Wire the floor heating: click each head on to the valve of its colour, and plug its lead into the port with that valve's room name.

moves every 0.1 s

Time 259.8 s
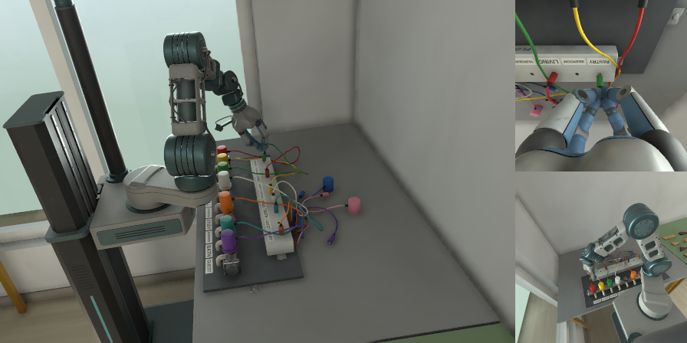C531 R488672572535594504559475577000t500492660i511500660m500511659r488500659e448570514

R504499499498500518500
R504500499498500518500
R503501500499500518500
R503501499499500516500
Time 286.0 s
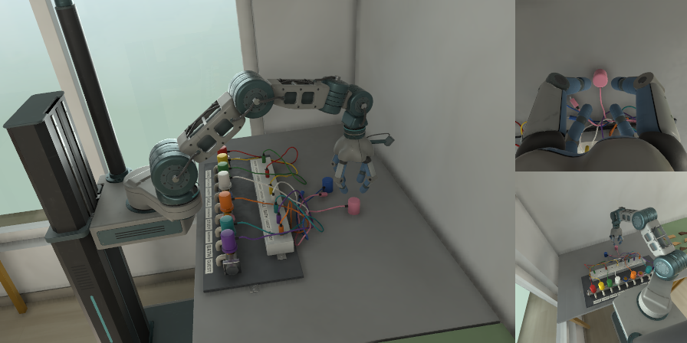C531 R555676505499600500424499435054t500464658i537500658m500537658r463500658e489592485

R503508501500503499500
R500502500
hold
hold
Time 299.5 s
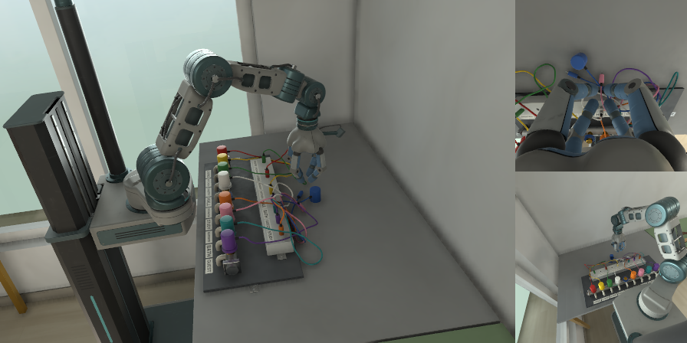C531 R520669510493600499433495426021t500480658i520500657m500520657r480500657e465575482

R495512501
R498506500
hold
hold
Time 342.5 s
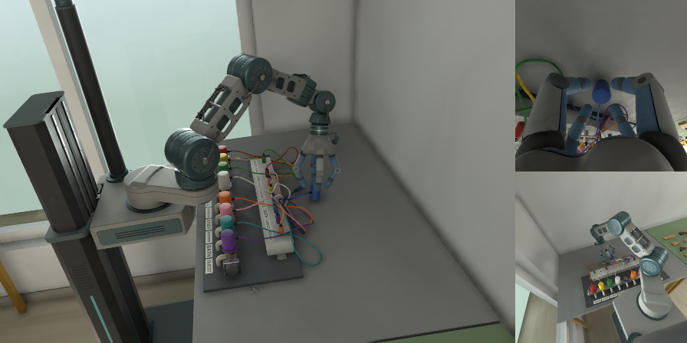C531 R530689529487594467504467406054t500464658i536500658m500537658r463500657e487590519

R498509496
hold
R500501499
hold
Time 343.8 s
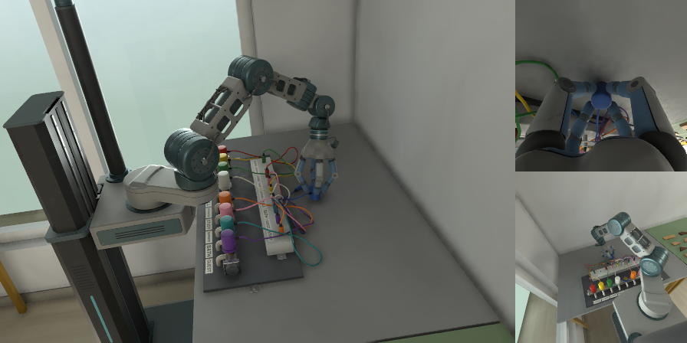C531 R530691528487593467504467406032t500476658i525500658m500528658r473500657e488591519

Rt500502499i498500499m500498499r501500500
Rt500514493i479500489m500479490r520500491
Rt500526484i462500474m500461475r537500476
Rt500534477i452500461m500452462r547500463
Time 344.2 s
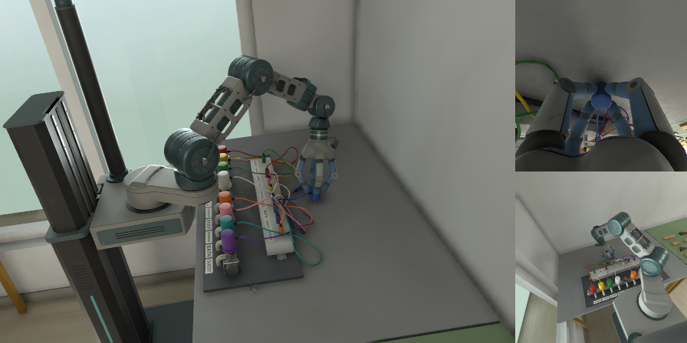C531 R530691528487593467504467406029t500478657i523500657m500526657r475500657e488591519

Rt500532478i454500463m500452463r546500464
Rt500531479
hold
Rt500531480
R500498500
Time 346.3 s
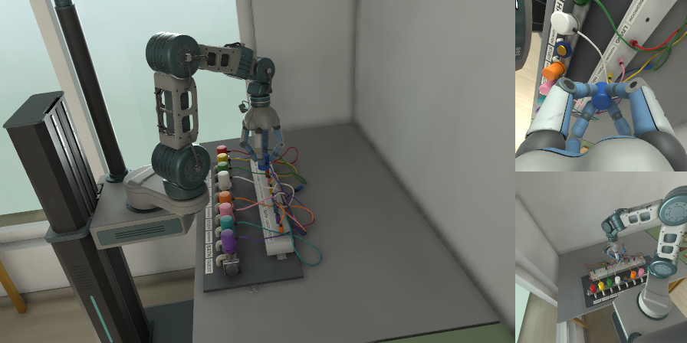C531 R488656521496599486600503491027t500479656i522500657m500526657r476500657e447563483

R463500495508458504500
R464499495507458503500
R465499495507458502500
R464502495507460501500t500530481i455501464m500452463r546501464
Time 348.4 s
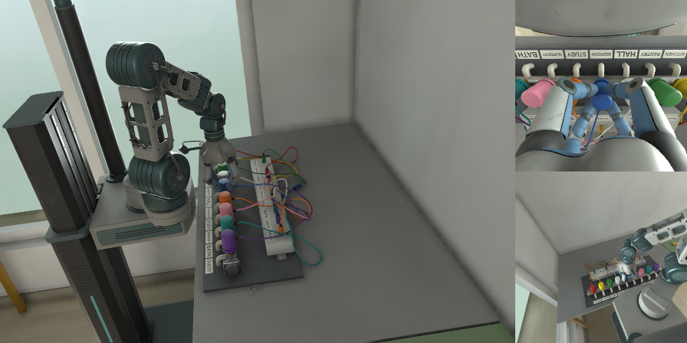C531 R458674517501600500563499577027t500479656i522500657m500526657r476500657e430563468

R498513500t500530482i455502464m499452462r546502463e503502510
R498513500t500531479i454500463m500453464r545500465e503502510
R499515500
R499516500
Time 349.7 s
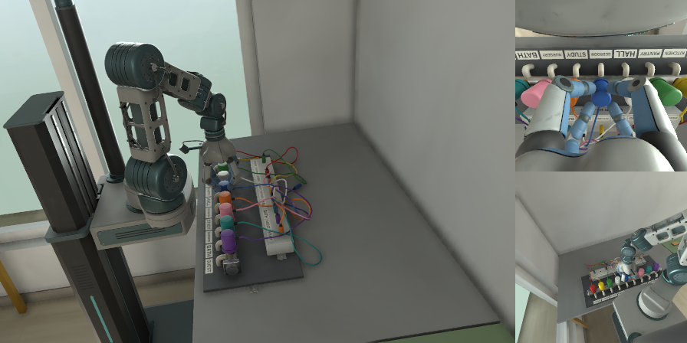C531 R458672517500600501565499576039t500473656i527500657m500531657r470500656e428563467

R519456505500516500500t500495501m500502500r497500501
R527456507500525501500r500500501
R532463509499532501500
R533475509499538500500
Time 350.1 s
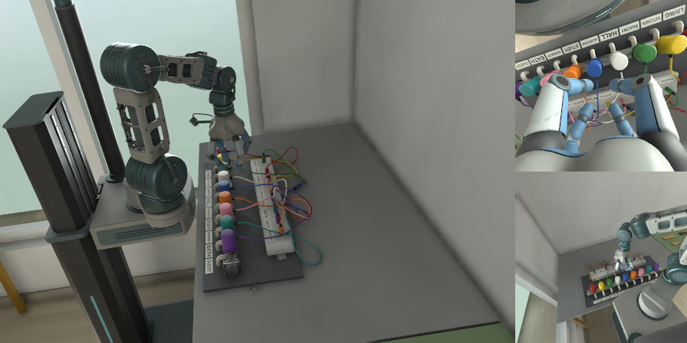C531 R468654520500600500586500551046t500468657i533500657m500533657r467500657e428563466

R533487509500542500500
R531495508500544500500
R531499508500545500500
R530500509500545499500
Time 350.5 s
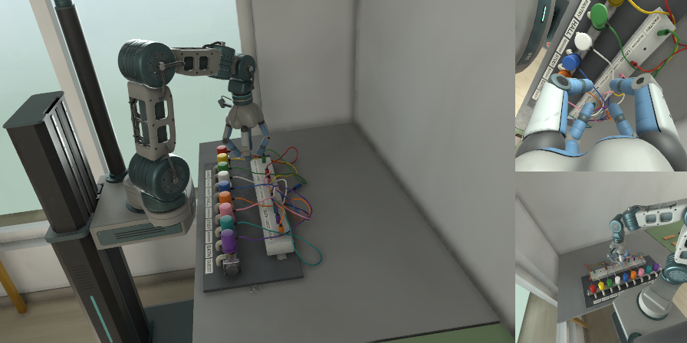C531 R481650524499600500599501490046t500468657i533500657m500533657r468500657e435563473

R530500509500545499500
R530500508500545500500
R530501508500545500500e520509515
R531503508500544499500
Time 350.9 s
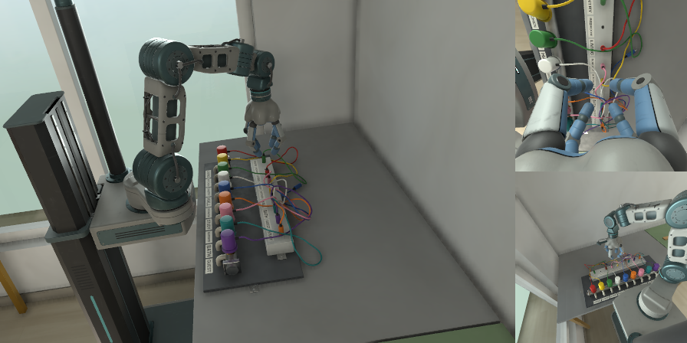C531 R494651528499600500572501431046t500468657i533500657m500533657r468500657e444566480

R531506508500544499500
R536514510500541500500
R539524511500538500500
R536531510500531499500
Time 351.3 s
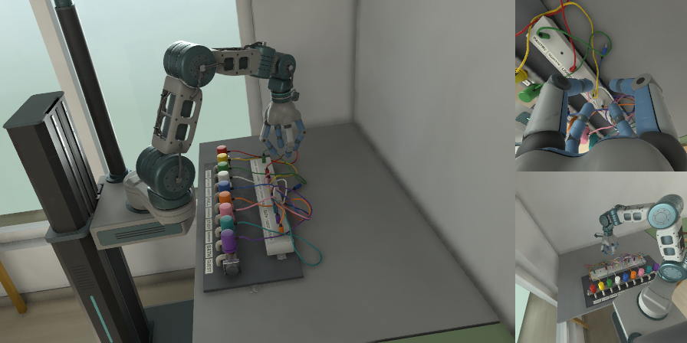C531 R509656532499600500520500402046t500468657i533500657m500533657r468500657e457571488

R529533508500523499500
R518527505500513499500
R509518502500506499500
R502508500
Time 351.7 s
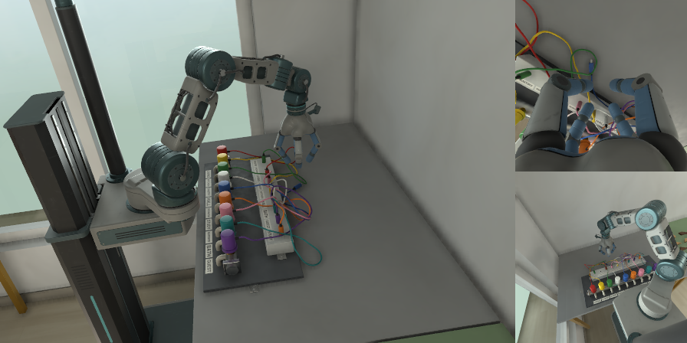C531 R518667535499600500496500400046t500468657i533500657m500533657r468500657e465576493

R500503500
hold
hold
R500505498501500502500t500505500i495500500m500495500r506500500
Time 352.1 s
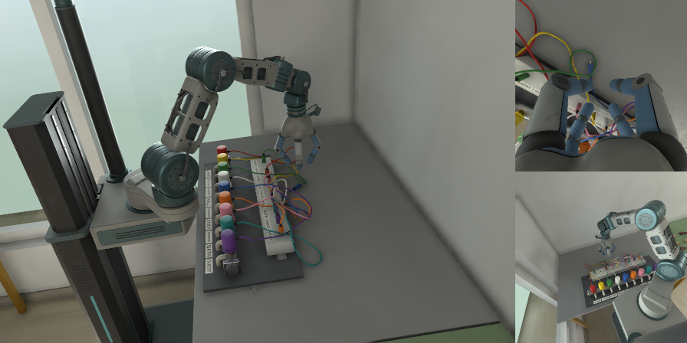C531 R518668535500600500496500400046t500468657i533500657m500533657r468500657e465576493

R501512497503500505500t500510500i489500500m500489500r511500500
R502520495506501509500r505500500e517515492
R502526493507501512500t500505500i496500500m500496500r505500500
R500529493507501512500t500501500i499500500m500499500r501500500
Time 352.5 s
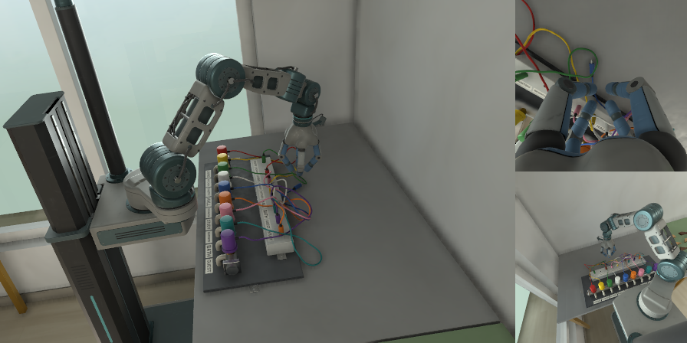C531 R518676533488599506495505400027t500477657i523500657m500524657r475500658e472582492

R498528498506501509500t500506497i491500496m500491496r512500495
R493524502504501505500t500501500i498500500m500497500r502500500
R490521505t500507497i489500495m500490495r511500495
R490520506t500513494i481500490m500482490r519500490
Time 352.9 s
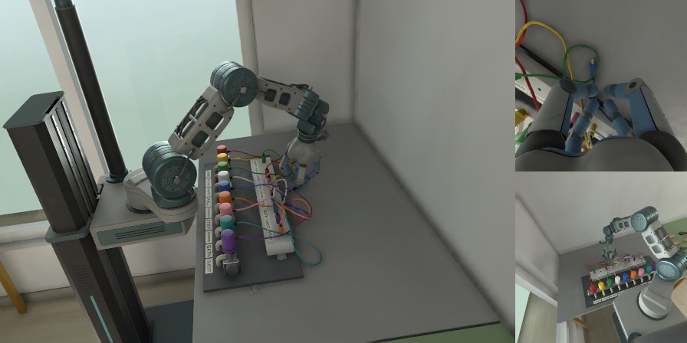C531 R515686533479597512493510401019t500481656i519500655m500519655r482500656e478587492

R490519507t500501499i497500499m500498499r503500499
R490516506t500493504i509500505m500508505r491500505
R491512506
R493510505
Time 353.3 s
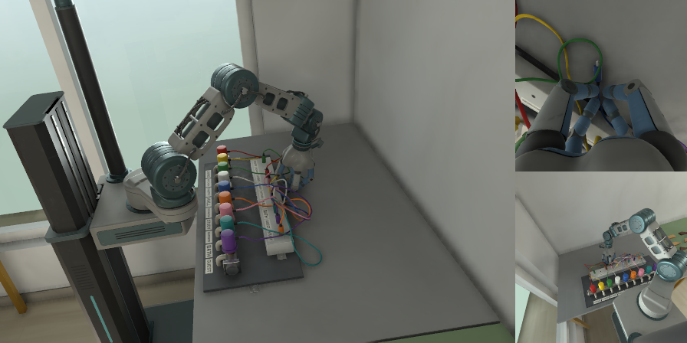C531 R511693536479597512493511401019t500480657i518500656m500519656r482500656e478588494

R494508505
R496506503
R497506502r497500501
Rr495500501
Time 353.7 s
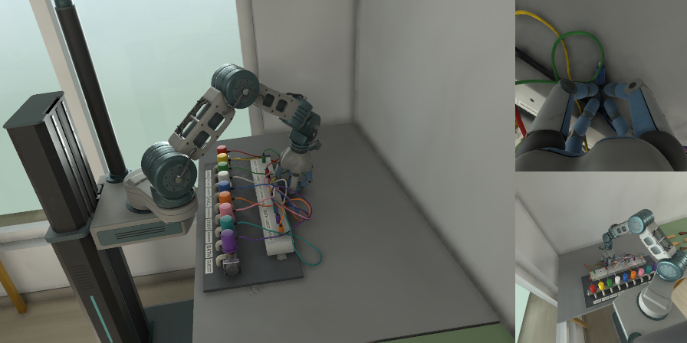C531 R510696537479597512493511401023t500479658i521500657m500521657r482500656e479589495

Rr494500502
Rr493500502
Rr493500503
Rt500505500i495500500m500496500r499500502
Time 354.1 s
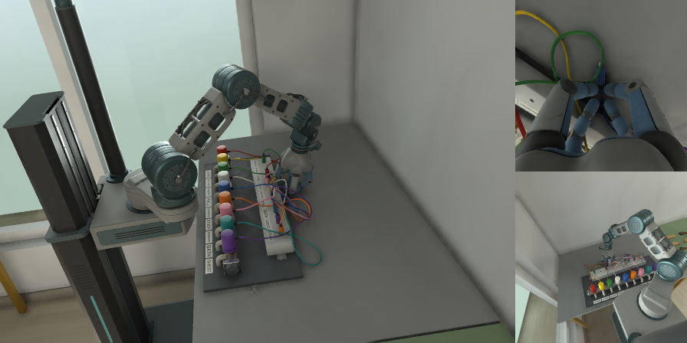C531 R510696537478597512493511401023t500479658i521500657m500521657r482500656e479589495

Rr501500502
Rt500506500i495500500m500496500r502500501
Rt500506500i495500500m500496500r503500501
R499502500t500505500i495500500m500496500r503500501
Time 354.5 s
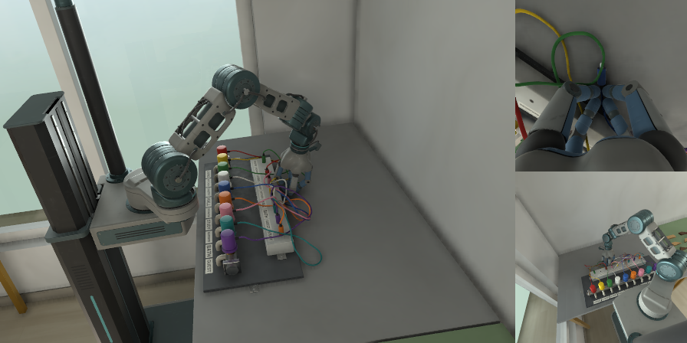C531 R510696537479597512493511401012t500486658i516500657m500516657r486500656e479589495

Rt500506500i495500500m500496500r503500501
Rt500506500i495500500m500496500r503500501
Rt500506499i495500500m500495500r504500500
Rt500508499i494500500m500495500r506500500
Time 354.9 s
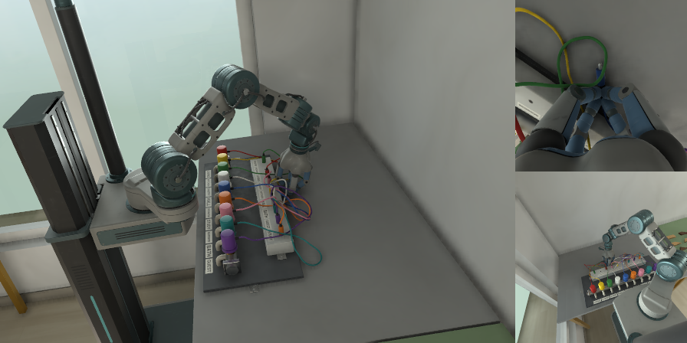C531 R510696537479597512493511401004t500490659i512500658m500513658r488500658e478589495

Rt500509498i493500499m500494500r507500499
Ri492500499m500493499r508500499
Ri491500498m500492498r510500498
Rm500490498
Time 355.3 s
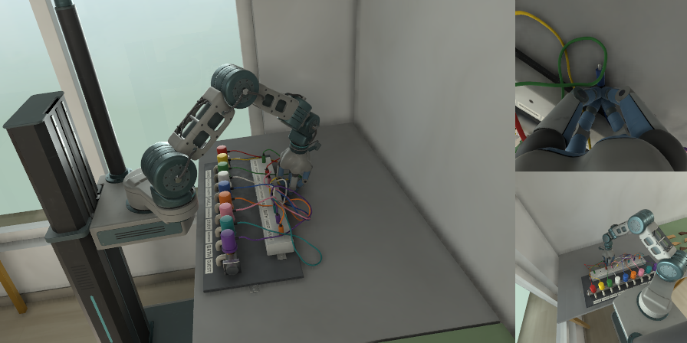C531 R510696537480597512493511401002t500491661i510500660m500512660r489500661e478589495

Rt500509496i492500496m500492496r509500495
Rt500512494i487500493m500487493r515500492
Rt500515492i482500490m500482490r519500489
hold
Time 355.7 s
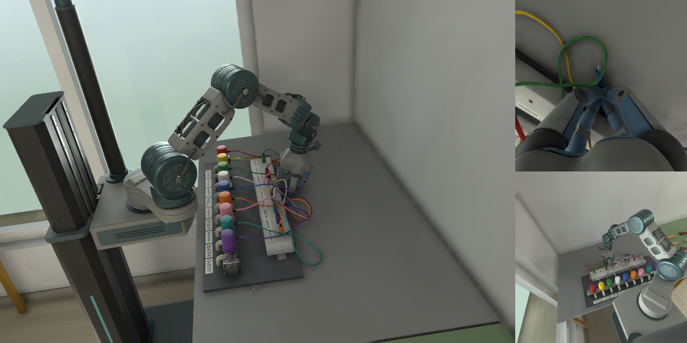C531 R510696537480597512493511401000t500491661i509500660m500511660r490500661e478589495

hold
Rm500483491
hold
hold
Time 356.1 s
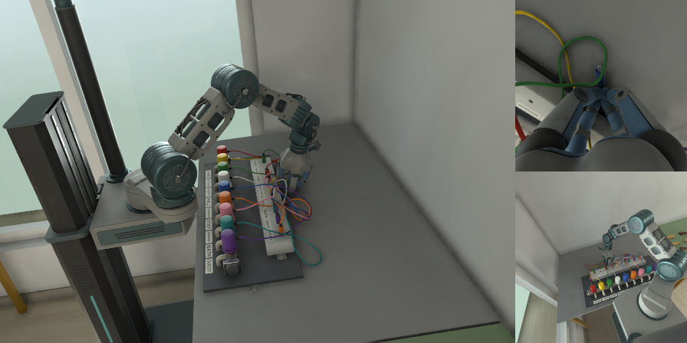C531 R510696537480597512493511401000t500491661i509500660m500511660r490500661e478589495

hold
hold
R501502499499501500500
R503502497498502499500
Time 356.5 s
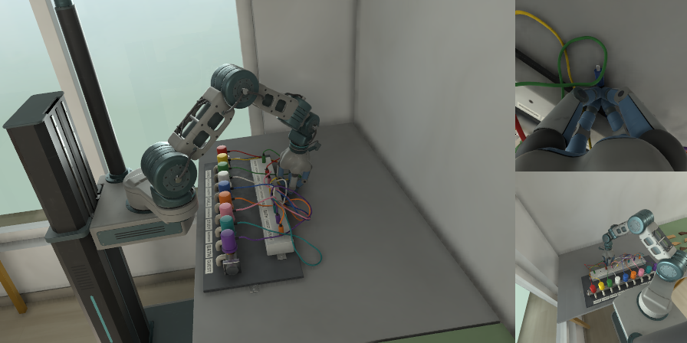C531 R510696537480597511492510401001t500491661i509500660m500511660r490500661e478589495

R507502493497503497500
R510502490496505495500
R512502490495506494500
R513502491495507494500e494500500
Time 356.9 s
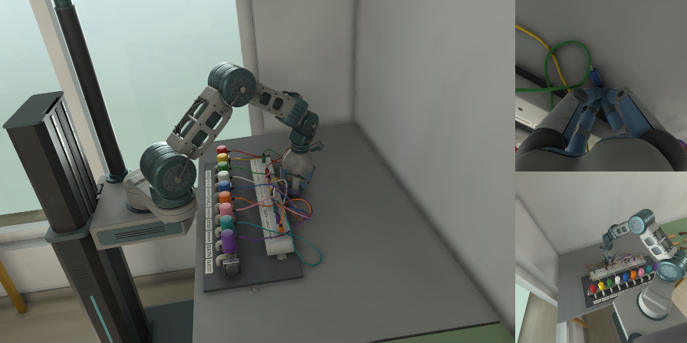C531 R514696534487599507486505401001t500491661i509500660m500511660r490500661e477588496

R516502493495508494500e497503502
R519502495495509494500
R522502498496509494500
R524502501496510494500
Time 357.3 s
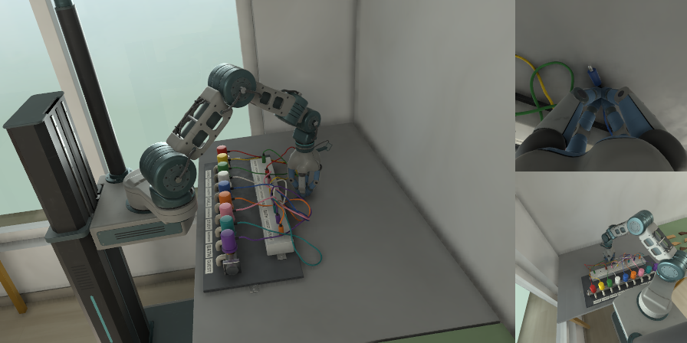C531 R522697532496600502474501403001t500491661i509500660m500511660r490500661e476589497

R524502503497508495500
R523502505498505497500
R523502506
R523502508
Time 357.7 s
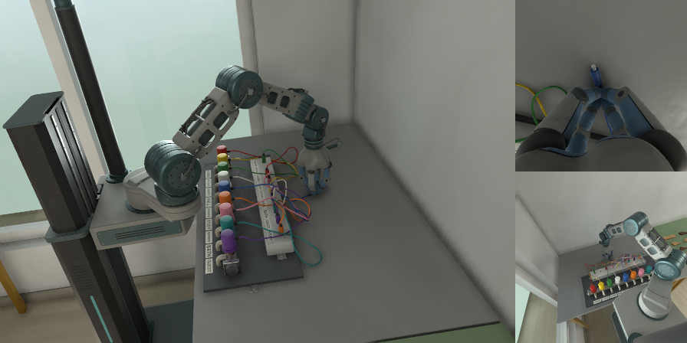C531 R531697535499600500468500405001t500491661i509500660m500511660r490500661e481592501

R523502509
R522502509500499499500
R522501509
R520501508500499499500
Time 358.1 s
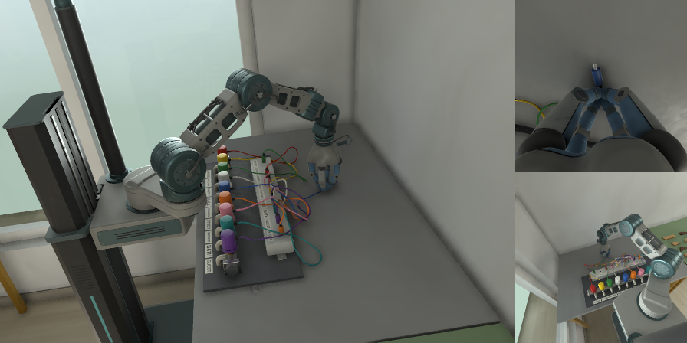C531 R540697539500600500469500405001t500491661i509500660m500511660r490500661e486595504

R516502507
R510501504500499500500
R506501502
hold
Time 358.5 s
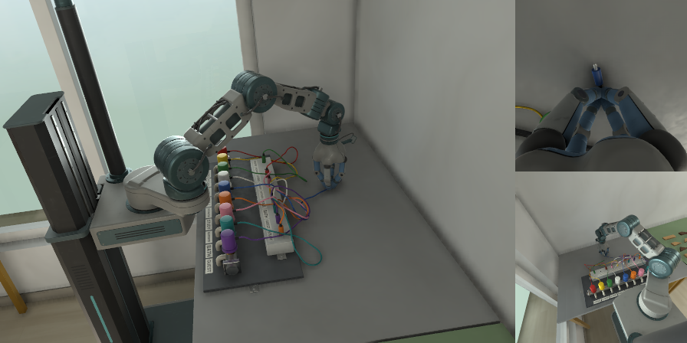C531 R543697540500600500471500404001t500491661i509500660m500511660r490500661e489598506

hold
hold
Rt500512493i486500491m500487492r515500491
Rt500498497i501500496m500501496r500500496
Rt500483498i517500497m500516497r484500497
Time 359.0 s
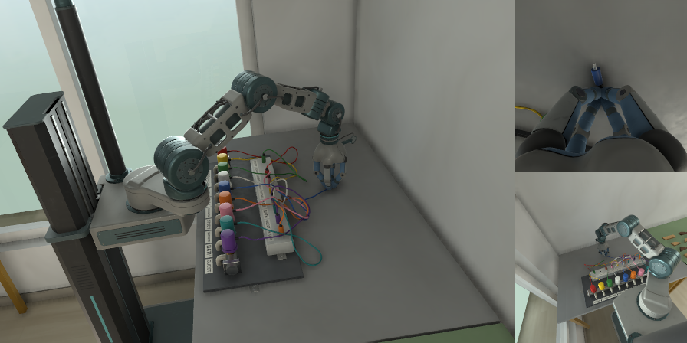C531 R543697540500600500470500404004t500489659i511500659m500512658r488500659e489598506

R501501500t500479499i522500498m500521498r478500498
Rt500479498r481500499
Rt500489499
Rt500496499
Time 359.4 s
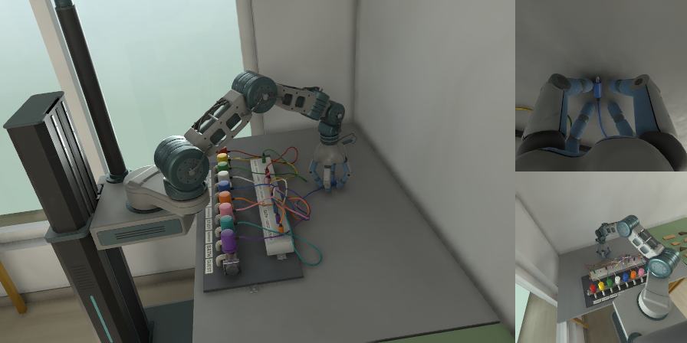C531 R543697540500600500470500404046t500467657i531500658m500531657r468500657e489598506

hold
hold
hold
R500498500
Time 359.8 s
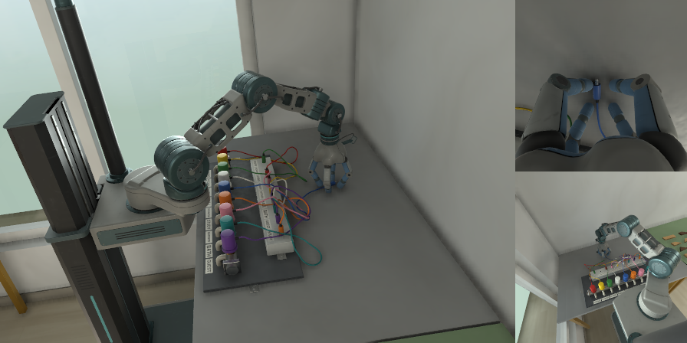C531 R544697540500600500470500404046t500467657i532500658m500532657r468500657e489598506

R500496500
R500492500e495499496
R500488500500500499500
R499485500502499496500
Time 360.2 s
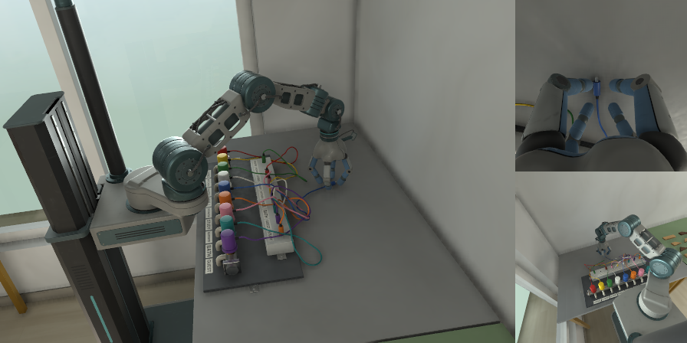C531 R544693540501600501471501404046t500467657i532500658m500532657r468500657e488597505

R500486500505497493500
R499489499508495490500
R499492498510494487500
R499493499510494484500
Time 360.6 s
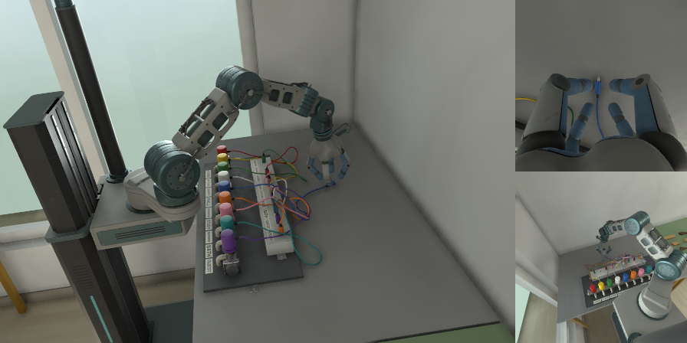C531 R544689540517598513479517404046t500467657i532500658m500532657r468500657e481591499

R499494499510494483500
R499495499510494484500
R500495499509494485500
R500496499507495487500
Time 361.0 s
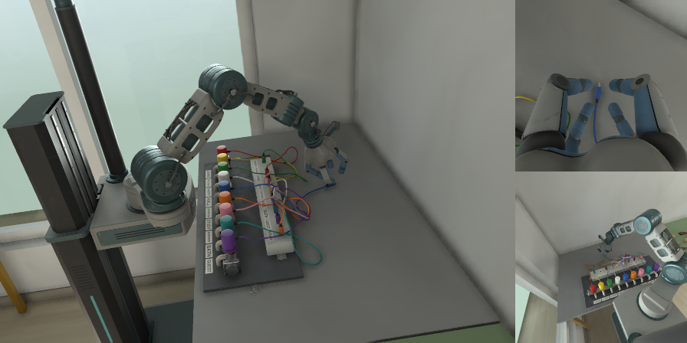C531 R544686540537589529493533406046t500467657i532500658m500532657r468500657e471587491

R499497500505497491500
R500499500503498495500
hold
hold
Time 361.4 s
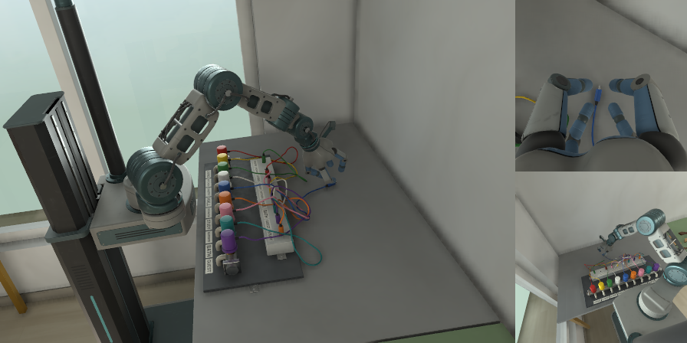C531 R544686541542585533498537407046t500467657i532500658m500532657r468500657e469586489

hold
R496502500501503498500t500505500i495500500m500496500r505500500
R493505499503506495500
R488509498505510492500t500502500i499500500m500499500r501500500
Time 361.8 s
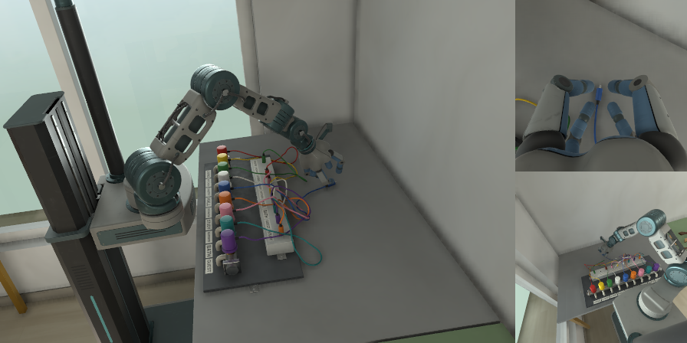C531 R543687540547582533494540409039t500471657i529500658m500529657r471500657e467586489

R486513498506512491500t500503499i494500498m500495498r505500498
R488517499505509492500t500501500i499500500m500501500r501500500
R492517500503506495500t500503499i495500498m500496499r505500499e494513509
R496514500502503498500t500505498i492500497m500492497r508500497e498510505
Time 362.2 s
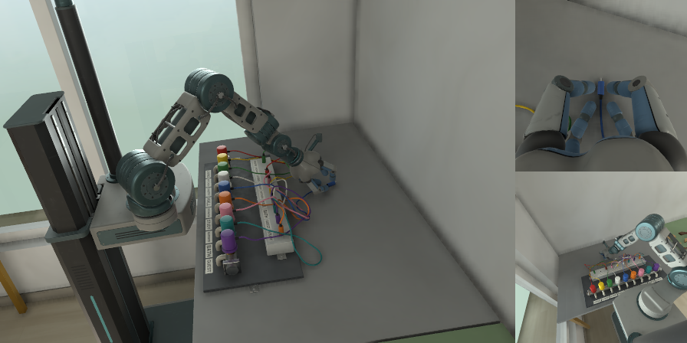C531 R538693540559575532487547413035t500473657i525500656m500527656r474500657e462589492

R499508500501501499500t500506497i490500496m500490496r510500496
R500505500t500498501i504500501m500502501r497500501
Ri507500503m500506503
hold
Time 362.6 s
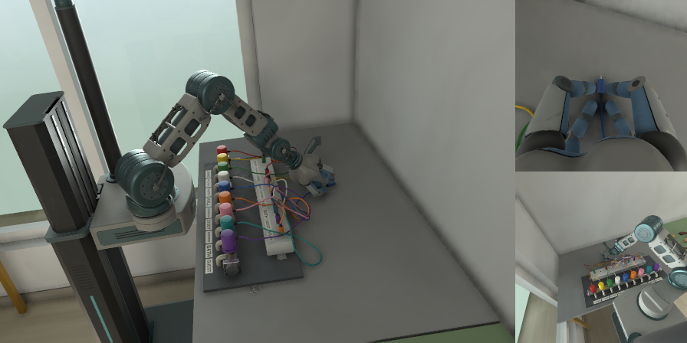C531 R538695540559574532487548413033t500473657i525500656m500525656r475500656e463591493

hold
Rr497500501
Rt500504500i496500500m500498501r502500501
R500503500i495500500
R500505500t500504500i495500500m500497501r503500501
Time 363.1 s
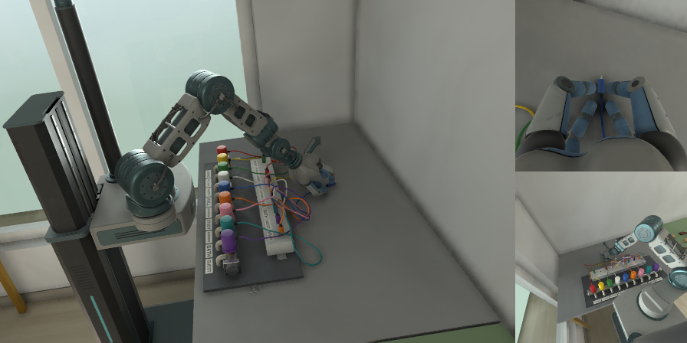C531 R538695540559574532487548413029t500475657i524500657m500524657r476500657e463591493

R501505500t500504500i495500500m500497501r503500501
Rt500504500i495500500m500497501r503500501
Rt500505500i495500500m500498501r503500501
Rt500505500i495500500m500497501r503500501
